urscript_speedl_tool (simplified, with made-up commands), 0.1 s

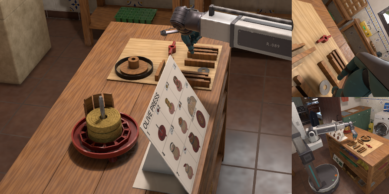R 146 998 1725, 27 96 -4, 12 1 99, 4, tips 15 32 122, 15 65 123, 6 36 87, -9 31 78, -18 32 70. Base. Camera 1137, -3 58 81, 100 5 0

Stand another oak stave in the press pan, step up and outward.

speedl(in_tool([-0.125, 0.174, 0.146, 0.14, -0.19, 0.32]), a=5)
rq_move(245)
set_thumb([0.000, 0.000, 0.000])
set_index([0.000, 0.000, 0.000])
set_middle([0.000, 0.000, 0.000])
set_ring([0.000, 0.000, 0.000])
set_little([0.000, 0.000, 0.000])
set_base([0.000, 0.000, 0.00])
